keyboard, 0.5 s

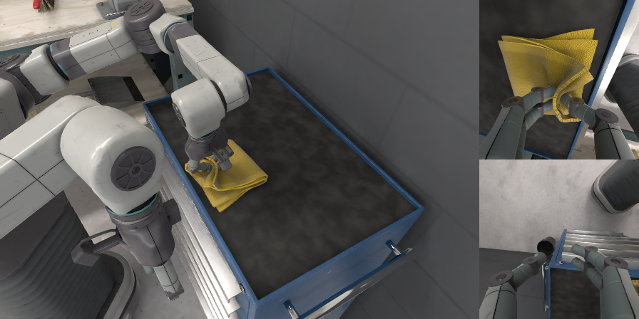R -98 473 199, 8 99 -11, -56 13 82, 38, tips 0 -28 145, 12 27 147, -12 27 147. L -49 590 519, 6 96 26, -83 20 -53, 3, tips 0 9 142, 12 -11 144, -12 -11 145. Camera 1605, 2 74 67, 100 -3 0

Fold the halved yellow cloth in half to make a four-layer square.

L> d2 f10 s4 k8 l6 x3
